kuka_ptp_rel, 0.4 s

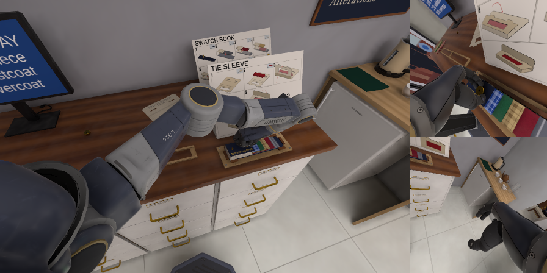R joints 13 105 76 122 -78 -115 -120, 251 -452 239, 0 0 -100, 99 -17 0, 63, tips 15 8 124, 24 85 125, 6 86 125, -10 40 66, -21 39 60. L joints -16 84 -104 33 78 -109 146, 551 27 61, 0 0 -100, 15 -99 0, 20, tips 15 -31 124, 24 -65 125, 6 -66 125, -10 -40 66, -22 -39 59. Torso joints 754. Base. Head 21 50. Camera 107 26 601, 60 23 -77, 36 -93 0

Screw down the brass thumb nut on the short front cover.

R: PTP_REL {A1 0.00, A2 -0.41, A3 0.71, A4 0.41, A5 0.57, A6 0.32, A7 -0.44}
R: GRIP(62.4)
L: PTP_REL {A1 5.97, A2 2.09, A3 -3.50, A4 15.99, A5 -4.33, A6 6.83, A7 -8.05}
L: GRIP(2.9)
L: SET_thumb({thumb_x 0.5, thumb_y -7.8, thumb_z -1.9})
L: SET_index({index_x -0.3, index_y 4.9, index_z -1.0})
L: SET_middle({middle_x 0.0, middle_y 3.2, middle_z -1.6})
L: SET_ring({ring_x 0.0, ring_y 0.0, ring_z -2.8})
L: SET_little({little_x 0.7, little_y -1.0, little_z -2.8})
SET_torso({t1 4.4})
